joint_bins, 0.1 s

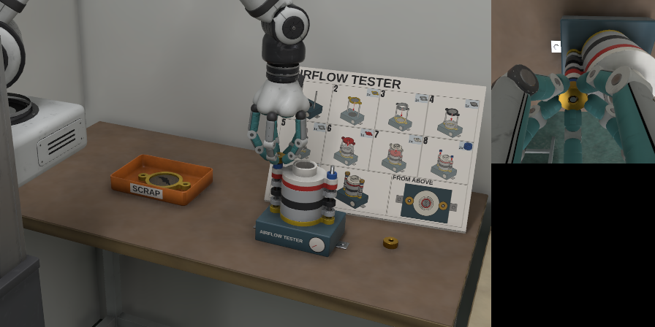R joints 49 29 109 0 42 95, 389 -380 167, 0 0 -100, -82 -58 0, 22, tips 0 -19 146, 18 -6 146, 11 15 146, -11 15 146, -18 -6 146. Torso joints 736. Camera -783 -767 690, 85 33 -40, 37 -93 2

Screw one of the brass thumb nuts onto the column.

128 128 128 127 128 170 11 128 128 128 128 128 128 128 128 128 128 128 128 128 128 128 128
